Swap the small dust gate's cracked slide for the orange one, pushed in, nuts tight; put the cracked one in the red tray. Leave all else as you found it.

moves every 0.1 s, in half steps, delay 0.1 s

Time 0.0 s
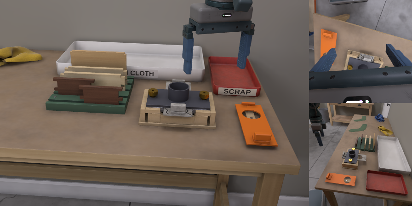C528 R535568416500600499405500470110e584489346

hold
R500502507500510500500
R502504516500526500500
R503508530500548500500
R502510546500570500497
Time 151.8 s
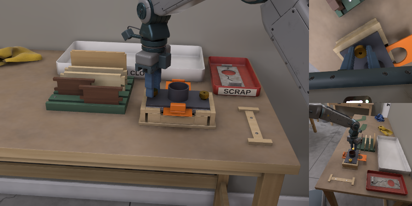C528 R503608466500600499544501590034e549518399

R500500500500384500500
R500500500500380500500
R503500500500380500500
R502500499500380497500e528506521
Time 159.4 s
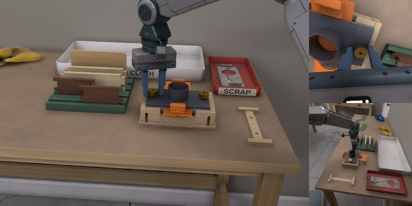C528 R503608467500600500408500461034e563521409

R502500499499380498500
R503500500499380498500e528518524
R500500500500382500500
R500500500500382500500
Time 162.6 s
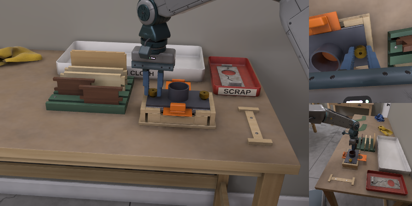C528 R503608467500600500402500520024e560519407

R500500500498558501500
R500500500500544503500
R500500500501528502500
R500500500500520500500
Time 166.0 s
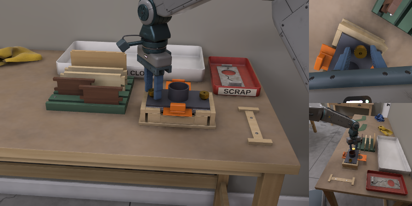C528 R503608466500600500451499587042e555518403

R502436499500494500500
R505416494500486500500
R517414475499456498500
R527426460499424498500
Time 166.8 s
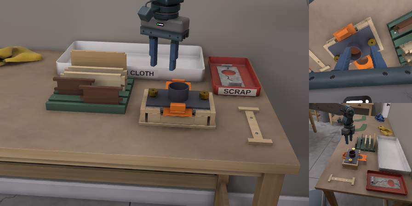C528 R510583456499600501407499536051e567505391

R523482468499436498540
R513488478499458498521
R506494488499478498500
R502498496500492500500
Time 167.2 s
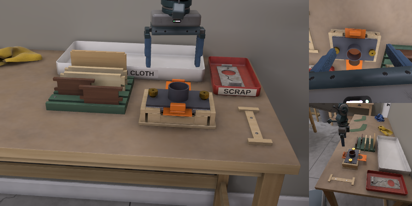C528 R515579448500600500401500485110e574500385

hold
hold
hold
hold
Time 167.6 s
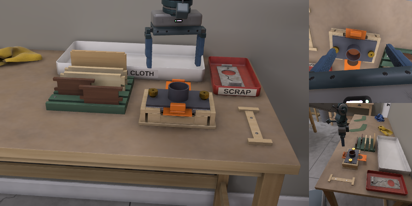C528 R516579448500600500401500483110e574500385

hold
hold
hold
hold
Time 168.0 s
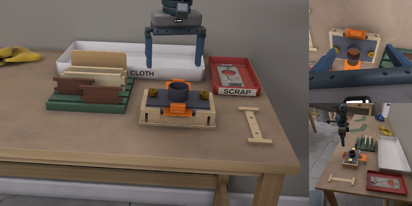C528 R516579448500600500401500483110e574500385

hold
hold
hold
hold
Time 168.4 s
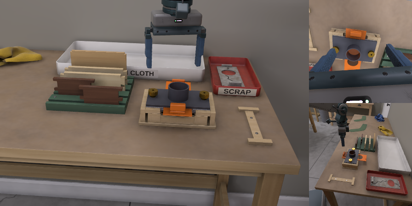C528 R516579448500600500401500483110e574500385

done
